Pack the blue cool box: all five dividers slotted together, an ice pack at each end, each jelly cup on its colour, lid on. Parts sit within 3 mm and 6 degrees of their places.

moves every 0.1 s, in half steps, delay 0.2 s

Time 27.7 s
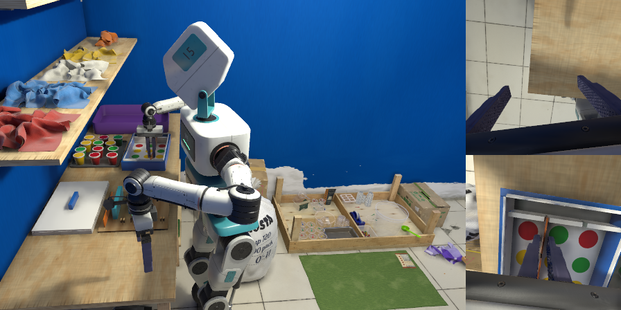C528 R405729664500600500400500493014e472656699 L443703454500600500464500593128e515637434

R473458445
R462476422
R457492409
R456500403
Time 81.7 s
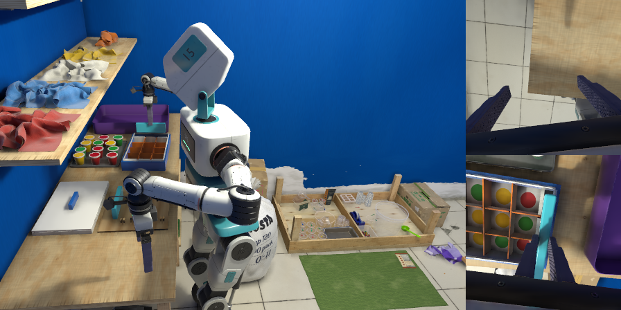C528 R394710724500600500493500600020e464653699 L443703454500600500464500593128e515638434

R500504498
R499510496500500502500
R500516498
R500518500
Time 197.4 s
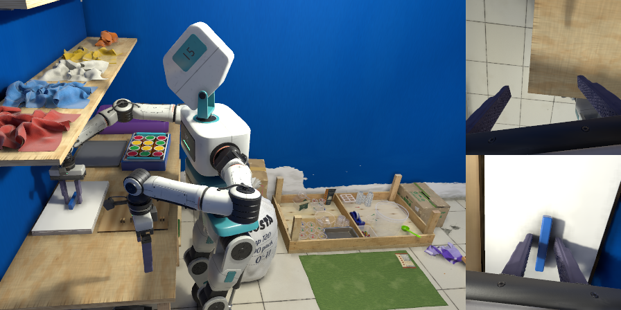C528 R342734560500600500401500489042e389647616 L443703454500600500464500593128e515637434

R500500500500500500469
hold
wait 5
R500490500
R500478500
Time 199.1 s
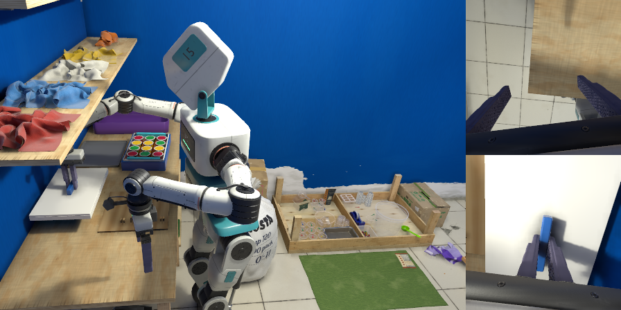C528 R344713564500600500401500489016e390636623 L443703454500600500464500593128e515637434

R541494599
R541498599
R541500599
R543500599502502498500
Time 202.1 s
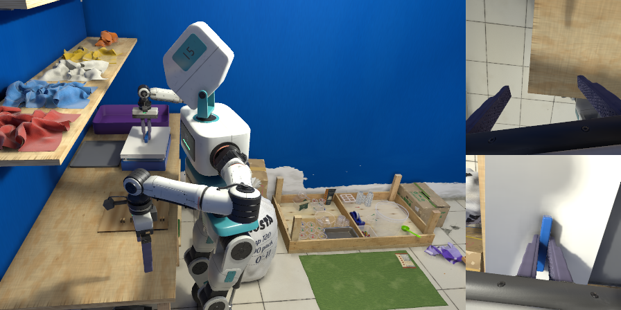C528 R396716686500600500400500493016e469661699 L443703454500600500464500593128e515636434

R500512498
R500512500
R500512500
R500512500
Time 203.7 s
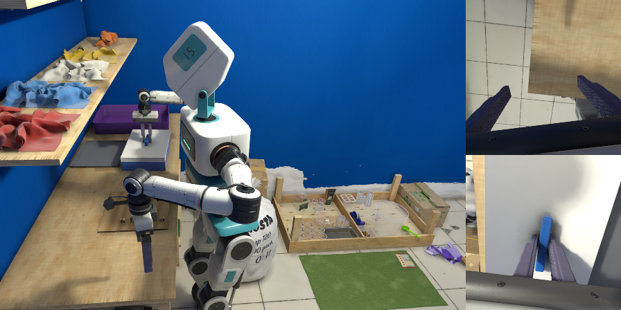C528 R396721686500600500400500493040e469660699 L443703454500600500464500593128e515636434

hold
R500492500
R500480500
R500466500
R502456502
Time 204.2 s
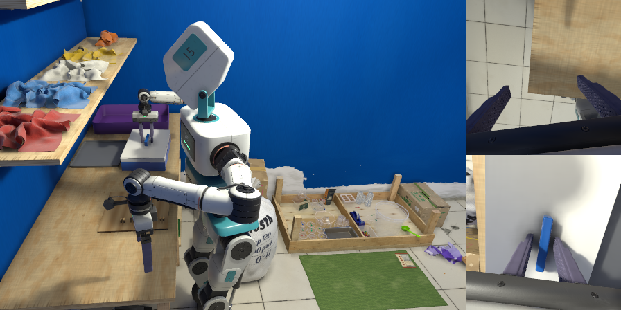C528 R396720686500600500400500493040e469660699 L443703454500600500464500593128e515636434

R515448511e511478502
R530444526e525468501
R551462544e555460498
R564486557500500500530e576454491 Le500500500
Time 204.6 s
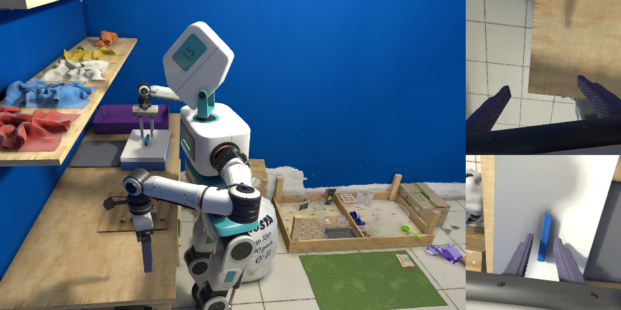C528 R398709688500600500400500493040e472656699 L443703454500600500464500593128e515636434

R572498564
R574500565
R574500565
R571500562
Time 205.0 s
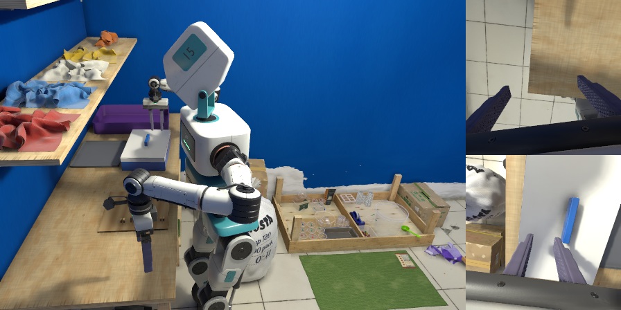C528 R412706700500600500400500493054e488650696 L443703454500600500464500593128e515636434

R558502550e540508485
R541502538e528510490
R521500520e513500495 Le502502500
R508500506
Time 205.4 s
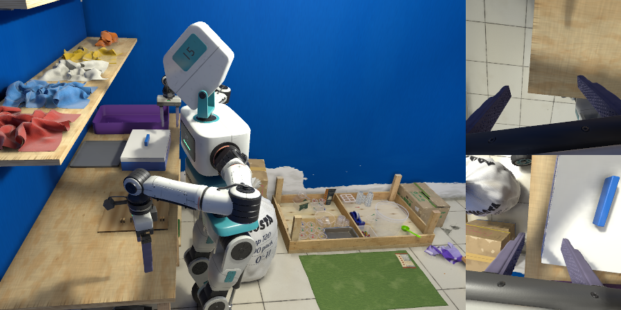C528 R426706712500600500400500493070e498651692 L443703454500600500464500593128e515636434

hold
hold
hold
hold
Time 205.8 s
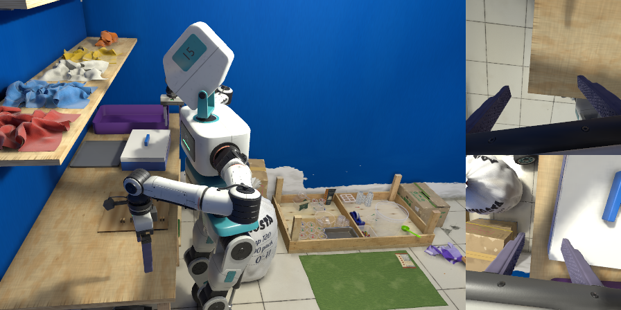C528 R428706714500600500400500493070e499651692 L443703454500600500464500593128e515637434

hold
hold
hold
hold
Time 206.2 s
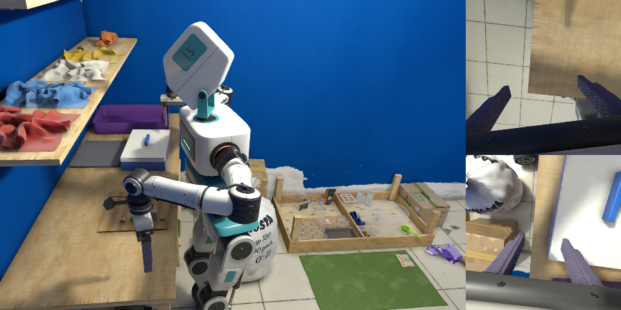C528 R428706714500600500400500493070e499651692 L443703454500600500464500593128e515637434

hold
hold
hold
hold
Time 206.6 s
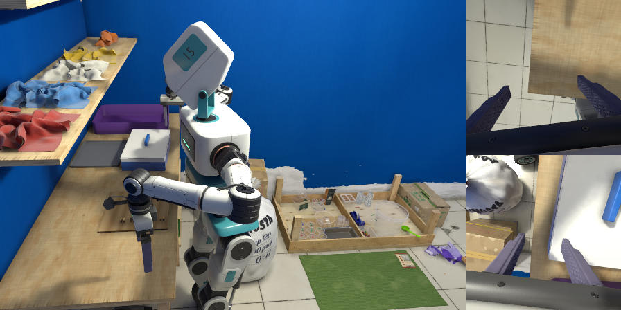C528 R428706714500600500400500493070e499651692 L443703454500600500464500593128e515637434

done
